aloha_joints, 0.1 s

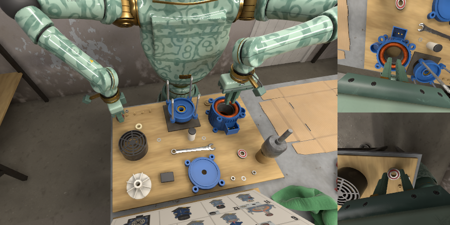R joints -39 127 19 132 -111 56 119, 357 -302 868, 0 0 -100, -93 -38 0, 33. L joints 118 38 -108 125 -109 91 -115, 390 134 966, 0 0 -100, 13 -99 0, 13. Torso joints 285. Base. Camera 800 -112 1483, -59 2 -81, 7 100 -2
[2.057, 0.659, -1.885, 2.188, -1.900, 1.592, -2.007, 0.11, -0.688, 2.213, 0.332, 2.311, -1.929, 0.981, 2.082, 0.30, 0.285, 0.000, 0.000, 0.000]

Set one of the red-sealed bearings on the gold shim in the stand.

[2.057, 0.658, -1.885, 2.188, -1.901, 1.592, -2.005, 0.11, -0.493, 2.195, 0.320, 2.348, -1.782, 1.094, 1.943, 0.21, 0.285, 0.000, 0.000, 0.000]
